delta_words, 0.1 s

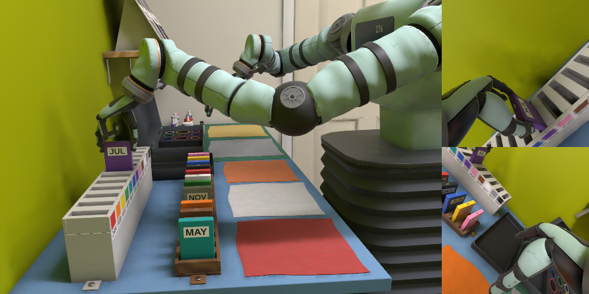R 9 166 1047, 0 100 0, -100 0 -5, 81, tips 13 -10 103, 18 89 104, 3 90 105. L -222 182 739, -1 100 1, 100 1 5, 33, tips 13 -8 105, 13 -71 106, 5 -38 52. Base. Camera 345, -1 25 97, 100 3 0

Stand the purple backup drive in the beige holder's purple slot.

R right 0t500500500 L right 0 close 2t501501500m500500500
